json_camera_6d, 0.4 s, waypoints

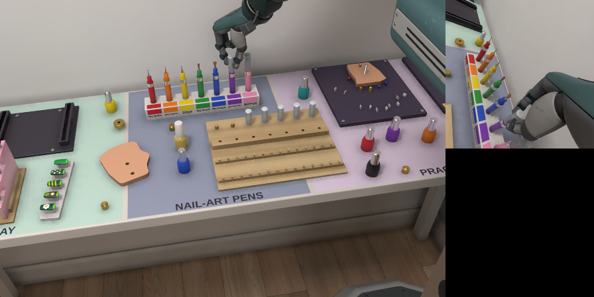R 19 -194 1023, 4 73 68, -75 -43 51, 3, tips 15 34 124, 16 58 126, 7 45 63. Base. Camera 674, -5 -73 -68
{"arm": {"position": [0.019, -0.194, 1.023], "rotation": [-0.661, 0.533, -0.528, -0.750, -0.428, 0.505], "gripper": 0.003, "thumb": [0.015, 0.034, 0.124], "index": [0.016, 0.058, 0.126], "middle": [0.007, 0.045, 0.063]}, "base": [0.000, 0.000, 0.000]}

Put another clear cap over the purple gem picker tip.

{"arm": {"position": [0.019, -0.194, 1.023], "rotation": [-0.660, 0.533, -0.530, -0.750, -0.427, 0.505], "gripper": 0.004, "thumb": [0.016, 0.032, 0.124], "index": [0.016, 0.060, 0.126], "middle": [0.007, 0.045, 0.063]}, "base": [0.000, 0.000, 0.000]}
